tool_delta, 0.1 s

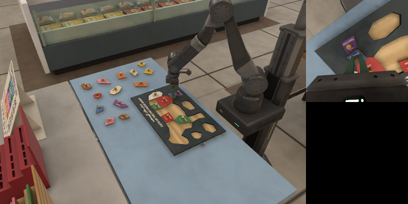R 110 900 1178, 0 100 0, 6 1 -100, 13. Base. Camera 945, -1 64 77, 100 1 0

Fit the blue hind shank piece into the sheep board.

R500500501500500500487 B500500500
